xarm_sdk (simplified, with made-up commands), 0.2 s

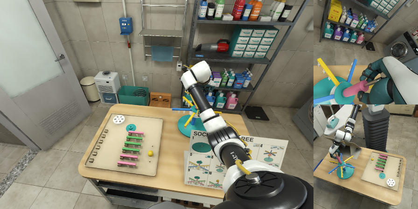R 484 -585 297, 1 1 -100, 26 -96 -1, 18, tips 14 29 124, 24 62 125, 6 61 125, -10 42 56, -22 42 51. Base. Head -30 42. Camera 65 -46 790, 64 -37 -67, -50 -87 0
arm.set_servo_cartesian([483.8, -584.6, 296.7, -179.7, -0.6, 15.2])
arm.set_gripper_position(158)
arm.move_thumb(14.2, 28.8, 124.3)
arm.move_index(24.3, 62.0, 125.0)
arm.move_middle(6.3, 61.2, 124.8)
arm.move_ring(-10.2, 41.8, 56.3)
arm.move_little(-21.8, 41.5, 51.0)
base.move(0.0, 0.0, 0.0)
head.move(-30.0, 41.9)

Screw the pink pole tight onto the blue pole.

arm.set_servo_cartesian([484.4, -584.3, 296.8, -179.8, 0.2, -13.3])
arm.set_gripper_position(22)
arm.move_thumb(16.2, 39.8, 121.3)
arm.move_index(22.3, 57.5, 124.0)
arm.move_middle(6.3, 59.2, 123.8)
arm.move_ring(-10.7, 43.5, 55.5)
arm.move_little(-21.4, 41.6, 50.9)
